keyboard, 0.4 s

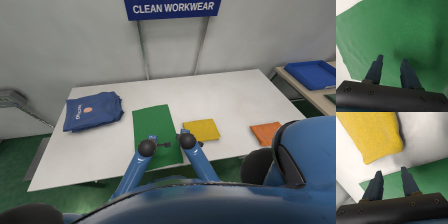R 92 707 307, 2 87 49, -16 48 -86, 40. L -84 708 269, 3 89 46, -16 46 -87, 40. Base. Head -12 55. Camera 1597, 0 82 57, 100 0 0

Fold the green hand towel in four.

R> a19 f5 w45 k3 e11 j4 L> a26 f5 w41 k3 e11 j4
